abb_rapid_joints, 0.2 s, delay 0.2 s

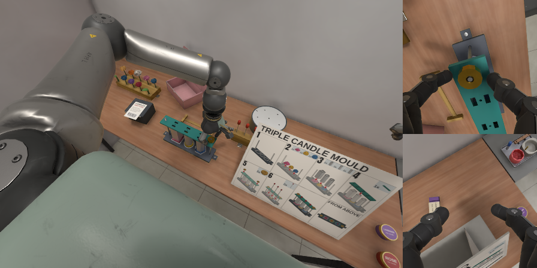R joints 123 51 -123 113 -78 -20 -94, 601 -378 1133, 48 -33 -81, -49 -87 6, 52, tips 0 -36 145, 23 103 129, 0 34 146, -23 103 129. L joints 92 38 -108 112 -73 -5 139, 464 175 940, 0 -1 -100, -92 39 0, 42, tips 0 30 145, 23 -100 132, 0 -29 146, -23 -102 129. Torso joints 819. Base. Head 29 56. Camera 118 33 1533, 49 27 -83, 48 -88 0
T_ROB_R: MoveAbsJ [123.3,51.4,-122.7,112.6,-77.9,-19.8,-94.2], vmax, fine, tool0;
T_ROB_R: g_MoveTo 52.3;
T_ROB_R: Set_thumb [0.0,-35.8,145.0];
T_ROB_R: Set_index [23.0,102.5,129.3];
T_ROB_R: Set_middle [0.0,34.3,146.3];
T_ROB_R: Set_ring [-23.0,102.6,129.3];
T_ROB_L: MoveAbsJ [92.1,38.4,-108.4,111.7,-73.1,-4.7,139.2], vmax, fine, tool0;
T_ROB_L: g_MoveTo 42.1;
T_ROB_L: Set_thumb [0.0,30.4,145.1];
T_ROB_L: Set_index [23.0,-99.5,131.9];
T_ROB_L: Set_middle [0.0,-29.4,146.4];
T_ROB_L: Set_ring [-23.0,-102.3,129.3];
Set_torso [818.9];
Set_base [0.0,0.0,0.0];
Set_head [28.7,56.1];

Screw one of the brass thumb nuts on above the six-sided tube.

T_ROB_R: g_MoveTo 53.0;
T_ROB_R: Set_thumb [0.0,-35.7,145.1];
T_ROB_R: Set_index [23.0,101.7,129.4];
T_ROB_R: Set_middle [0.0,34.4,146.2];
T_ROB_R: Set_ring [-23.0,101.7,129.4];
T_ROB_L: MoveAbsJ [90.1,38.9,-105.6,111.3,-75.3,-5.4,161.0], vmax, fine, tool0;
T_ROB_L: g_MoveTo 42.5;
T_ROB_L: Set_thumb [0.0,30.9,145.0];
T_ROB_L: Set_index [23.0,-103.1,128.4];
T_ROB_L: Set_middle [0.0,-29.6,146.1];
T_ROB_L: Set_ring [-23.0,-102.5,129.4];
Set_head [28.6,56.2];
